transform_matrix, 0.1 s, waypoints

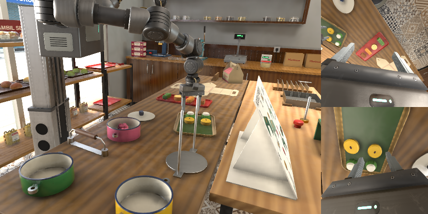R 609 -62 75, 0 0 -100, -95 -31 0, 63. L 430 260 375, 0 -1 -100, -26 97 -1, 110. Camera 505 -1145 436, -4 95 -31, 100 5 3
right matrix: 0.310 -0.951 0.000 0.609 -0.951 -0.310 0.004 -0.062 -0.004 -0.001 -1.000 0.075; gripper: 0.063
left matrix: -0.966 -0.259 0.000 0.430 -0.259 0.966 -0.005 0.260 0.002 -0.005 -1.000 0.375; gripper: 0.110

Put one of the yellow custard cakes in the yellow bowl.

right matrix: 0.310 -0.951 -0.002 0.608 -0.951 -0.310 0.003 -0.063 -0.004 0.001 -1.000 0.026
left matrix: -0.968 -0.251 0.001 0.430 -0.251 0.968 0.005 0.260 -0.002 0.005 -1.000 0.375
